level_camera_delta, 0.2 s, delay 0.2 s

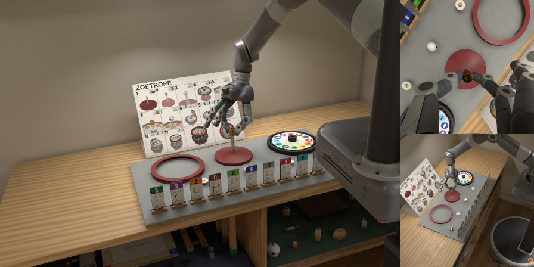R 80 524 1228, -22 95 -20, -76 -4 65, 15, tips 0 -20 175, 30 96 176, 0 19 177, -30 96 176. Base. Camera 1414, -3 40 92, 100 7 0

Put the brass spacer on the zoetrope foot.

R500507501500500500485t500509497i500500500m500487495r500500500 B500500500
